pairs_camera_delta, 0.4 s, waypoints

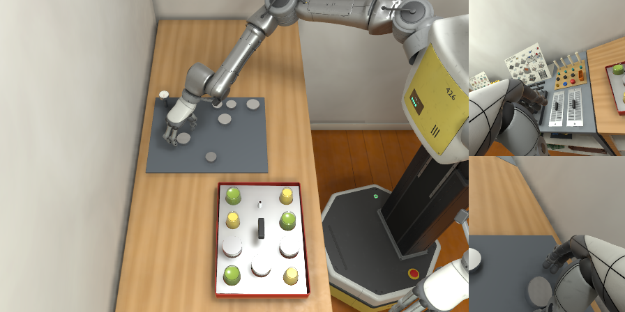R -179 -73 1520, 1 55 84, -75 55 -36, 68, tips 12 9 134, 26 93 135, 7 93 135, -11 43 71. L 379 296 890, 0 55 83, 85 -43 28, 104, tips 9 10 133, 25 -112 135, 6 -113 135, -11 -113 131. Base. Camera 1268, 0 -55 -83

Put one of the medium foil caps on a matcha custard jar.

R: position x=-1 y=+7 z=+15 grip=-15 thumb thumb_x=+1 thumb_y=+8 thumb_z=+0 index index_x=+0 index_y=-8 index_z=+0 middle middle_x=+0 middle_y=-8 middle_z=+0 ring ring_x=+0 ring_y=+0 ring_z=+0 | L: position x=+0 y=+0 z=+0 | base forward=+0 left=+0 turn_left=+0.0
